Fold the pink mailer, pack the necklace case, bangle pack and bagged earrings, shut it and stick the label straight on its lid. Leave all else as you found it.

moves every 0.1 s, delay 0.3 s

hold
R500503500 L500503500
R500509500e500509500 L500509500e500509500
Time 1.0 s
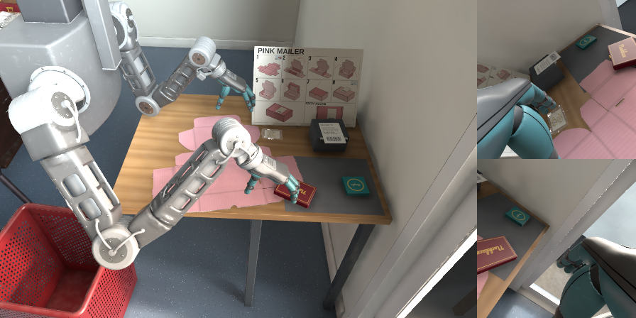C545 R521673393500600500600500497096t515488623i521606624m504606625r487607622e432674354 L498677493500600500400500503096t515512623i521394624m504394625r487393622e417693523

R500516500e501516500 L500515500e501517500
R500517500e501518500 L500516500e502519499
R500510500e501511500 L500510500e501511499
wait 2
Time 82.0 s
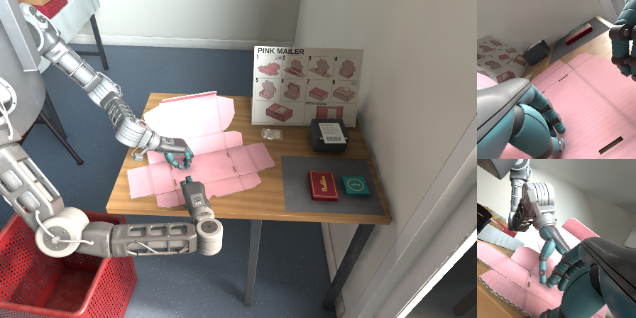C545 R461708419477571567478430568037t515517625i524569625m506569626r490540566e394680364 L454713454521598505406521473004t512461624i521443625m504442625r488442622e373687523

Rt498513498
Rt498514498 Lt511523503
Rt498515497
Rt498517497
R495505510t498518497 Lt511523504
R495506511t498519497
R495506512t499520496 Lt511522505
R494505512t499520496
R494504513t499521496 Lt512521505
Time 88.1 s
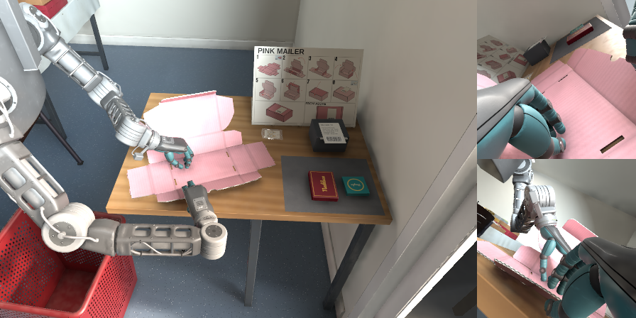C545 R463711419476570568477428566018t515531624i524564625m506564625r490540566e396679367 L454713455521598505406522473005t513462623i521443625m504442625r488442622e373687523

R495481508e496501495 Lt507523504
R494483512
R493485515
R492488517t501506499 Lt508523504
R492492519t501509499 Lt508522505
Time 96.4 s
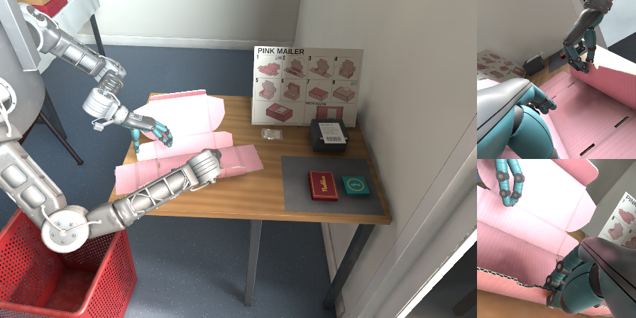C545 R474704439503598520515480597000t515541625i527549625m510555625r490543555e394676360 L428699468525596490403524495096t515512623i521396625m504394625r488394621e366679561

R469502516500528500500 L498502560489512502500e449442562
R469502518500528500500 L504502562489512503500e454437550
R471502518500526500500 L508502558490510504500
R477502517500523500500 L511501549491508504500
R481501515500520500500t510534483i497485493 L512501540493507504500
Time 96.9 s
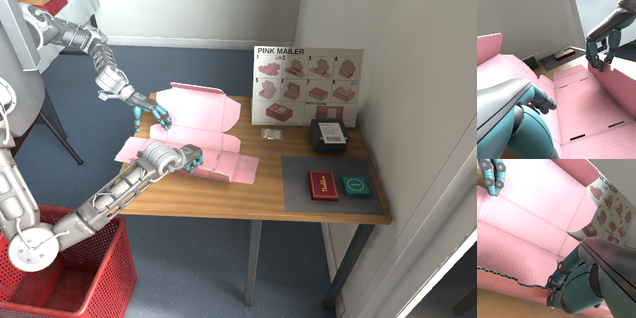C545 R459704445512598516558480579000t514541625i523551625m508555625r490543555e378683355 L423699495519593468403523511096t515512623i521396625m504394625r488394621e340654594

R484501514499517500500 L513501535494506504500
R486501513499515500500 L513501532494505505500
R488501513499513500500 L513501529495504505500
R488502512500512500500 L513501527495503504500
R486502515500514500500 L515502530495503505500
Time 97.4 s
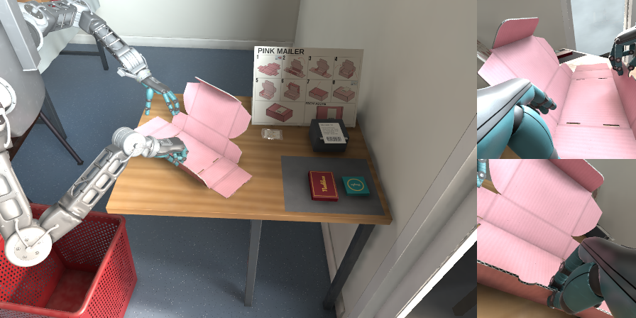C545 R449704452517598512581479555000t514541625i521552625m508555625r490543555e368691365 L427700516508589455404519521096t515512623i521396625m504394625r488394621e333639600

R484502518499517500500 L519502536494502508500
R485501520499517500500 L521501537493501509500
R488501519500515500500 L520500535493499509500
R490501515500513501500e498505525 L518501531494497509500
R491501513499511501500e508502516 L517502528495495509500
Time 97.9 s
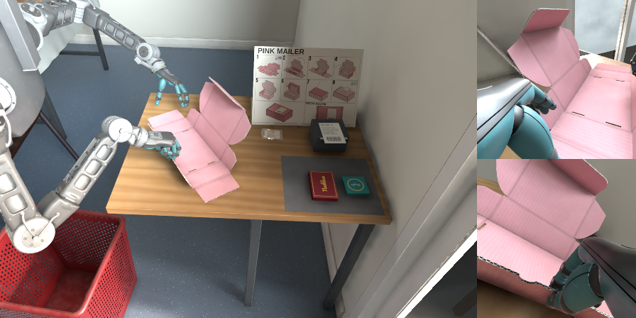C545 R442704459520598507592479532000t514541625i521552626m508554625r490543555e361698379 L435700533497584446404512524096t515512623i521396625m504394625r488394621e335636600

R492501512499510500500e511500511 L517501521497498507500
R494501511500509500500e509500510 L517500512499504503500
R496501507e505500508 L512500505500505500500
R498501503500502500500e502500504
L500500500500500500500
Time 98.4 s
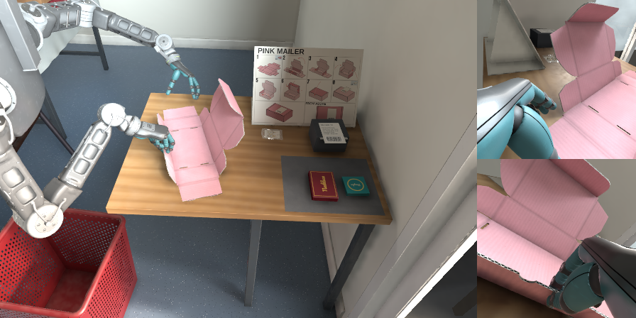C545 R436704466521598502597479510000t515541625i521552626m508554625r490543555e361700390 L444700549487577437402500519096t515512623i521396625m504394625r488394621e341640598

L499500500
hold
Rt508529487i499486494m497485492
R500501500500500501500t503513496i500494498m498494497 L502501499
R500501501t500499500i500501500m500501500 L504502498500499500500
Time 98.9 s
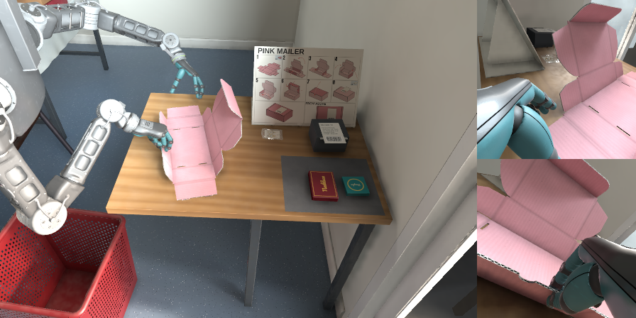C545 R435704468521598501598479505000t515541625i521552626m508554625r490543555e362700392 L447700550484576438403499524096t515512623i521396625m504394625r488394621e345642597

R501501509499493503500t500498500i500503500m499503500e516497496 L505502497500498500500
R502502517498485507500t500496499i499506500m501505500e529494494 L505502497
R505504515498486510500t501486499i500512500m500513500r500498504e531493497 L506502496500498500500
R507507508499493511500t501481499i501516500m499512500r500497506e527494500 L507501496
R507510502499499511500t501487499i502511500m499511500r500498508e520495503 L505502497500498500500
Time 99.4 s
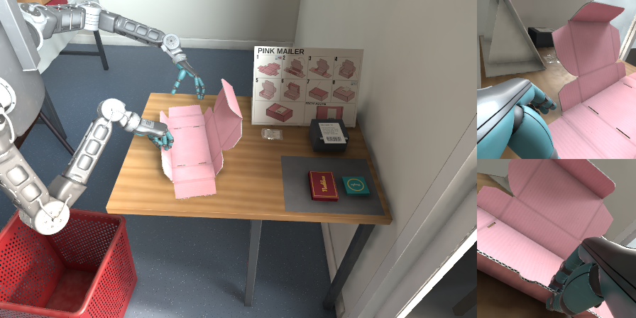C545 R435705472516599502597484515003t514537625i521555626m508557625r490543555e368699391 L448701549485576437402499522096t515512623i521396625m504394625r488394621e346642597

R507512501498500510500t500495500i502507500m499505500e517495503 L505502497
R507513501498500508500t500501500i502502500r500500504e514494500 L505502496500498500500
R506514501499500505500e511495496 L506502496
R504514500r500500502e505498495 L505502496500498500500
R501513500 L505503496
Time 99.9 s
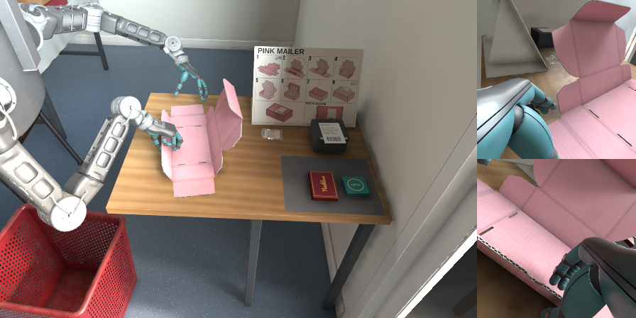C545 R438710474498600499598502522033t515522624i523570626m507570625r490541564e379696392 L452702547487576437402499519096t515512623i521396625m504394625r488394621e349643596

R500510500499500505500 L505502496500498500500
R500508500497500513500e513496509 L505502497
R501507500496500518500i501504501e523491510 L504502497501498499500
R500507500495500519500t500501500i501505501e526488508 L504502497
R499507500495500518500i501507502m500502502e525487507 L504502496500498500500
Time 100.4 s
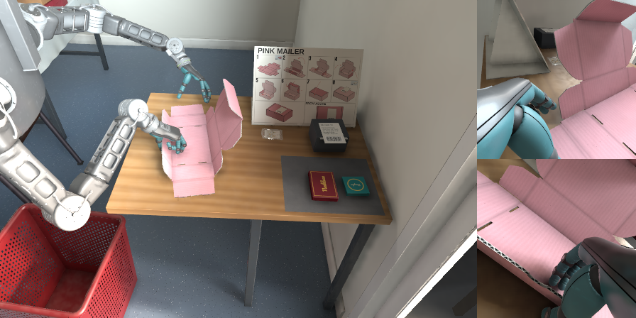C545 R440713474490600498597510521030t515523624i523567624m507569624r490541566e383695393 L455703545489576436401499516096t515512623i521396625m504394625r488394621e351644595

R499507500496500516500m500503502e523488505 L504502496
R497507499497500512500i501508502e515492503 L502502497500499500500
Ri502510502m500504502
Ri502510502m500505502
Rt500501500i502511502
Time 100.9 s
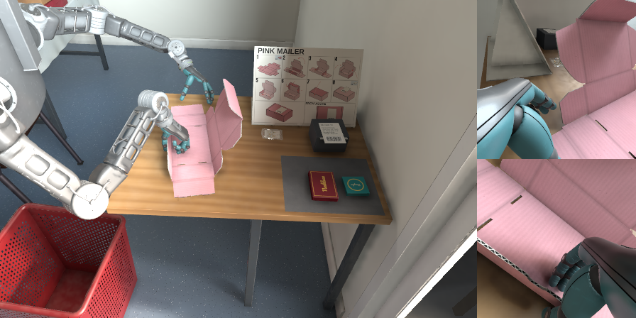C545 R441712475466594492592535520029t515523624i523566624m506568624r490541566e395688397 L458704544491577436401500513096t515512623i521396625m504394625r488394621e353645594

Ri502511502
Ri502512502m499505502
L498500501
Ri502513502 L497500501
Ri503513503m500505503
Ri503514503
hold
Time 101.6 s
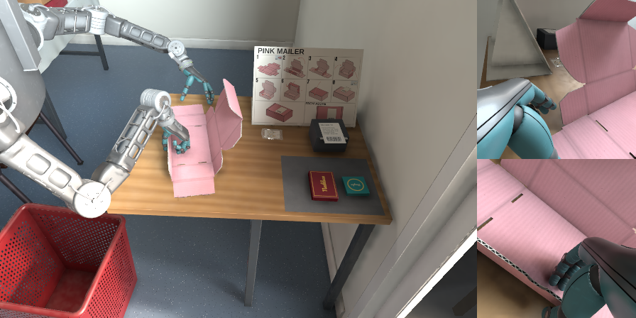C545 R441711475465593492591536520030t515524624i523567624m506570625r490541566e396688397 L458704544492577436401500513096t515512623i521396625m504394625r488394621e352645594

Ri503515502m500505502
Ri503516502m500506502 L500502497
L505504489500502500500
Ri503517501 L510506482500503500500
L513507479500503500500
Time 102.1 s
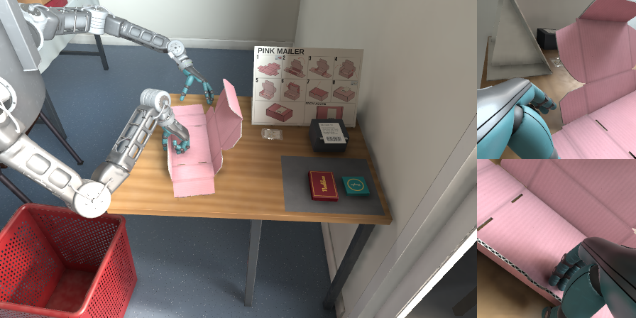C545 R441711475465593492591536520030t515524624i523567625m506570626r490541566e396688397 L458704544492577436401500513096t515512623i521396625m504394625r488394621e352645594

Ri504517501 L502506479500503498500
Ri504517501m500506501 L474505477501503493500i503499500
Ri504517502 L449505478502503489500
Ri504518502 L440506478502507488500i504506503
Rm501506502 L450508478502507491500i504513506
